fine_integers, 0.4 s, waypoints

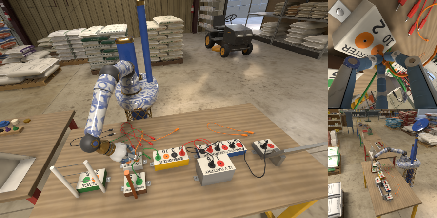R 594 12 73, -23 54 -81, -33 74 59, 7, tips 0 -8 143, 12 5 145, -12 4 145. Base. Camera 1080 132 714, -80 8 -60, 15 99 -6
59406,1156,7308,6021,-28163,-9188,670,0,-791,14305,1220,463,14519,-1233,444,14536,0,0,0

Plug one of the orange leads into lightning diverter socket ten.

59351,1168,6923,5185,-28486,-9290,0,0,-632,14228,191,122,14021,-153,80,14046,48,104,-4
